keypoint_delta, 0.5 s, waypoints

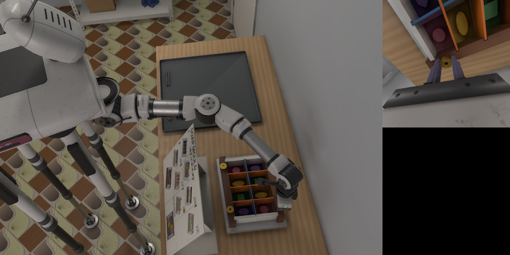R 248 1253 499, 0 100 -1, 10 1 100, 25. Base. Camera 1336, -6 82 57, 100 7 0

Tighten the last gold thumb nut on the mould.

R500500500484500494516500506
